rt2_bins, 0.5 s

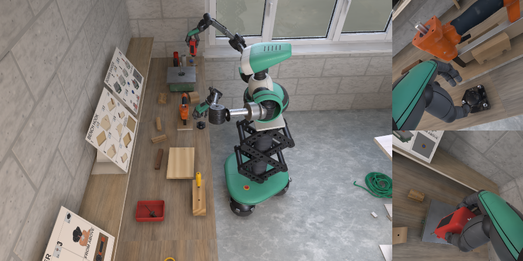R 459 -412 1214, 0 -1 -100, 95 -31 1, 35, tips 19 21 124, 21 72 126, 5 71 125, -12 67 121, -28 68 109. L 425 -41 866, 0 -1 -100, -99 -14 0, 47, tips 15 -16 124, 24 -78 125, 6 -77 125, -10 -40 66, -22 -40 59. Base. Camera 472 1571 2256, -1 -73 -69, -100 3 -3

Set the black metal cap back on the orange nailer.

0 128 128 128 128 128 128 200 128 128 128 128 128 128 128 128 128 128 128 128 128 128 128 128 128 92 128 128 128 131 128 128 128 128 128 128 128 128 128 128 128 128 128 128 128 128 128 128
